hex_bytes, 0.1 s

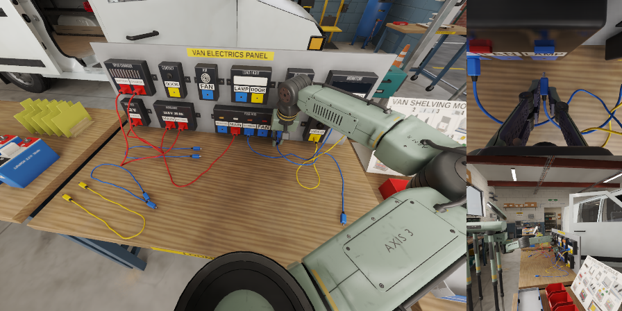R 180 452 523, 4 97 25, 99 0 -14, 13. Base. Head 8 46. Camera 531, 0 72 70, 100 0 0

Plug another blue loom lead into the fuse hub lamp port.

83F80180C800800800FF2800800800800800
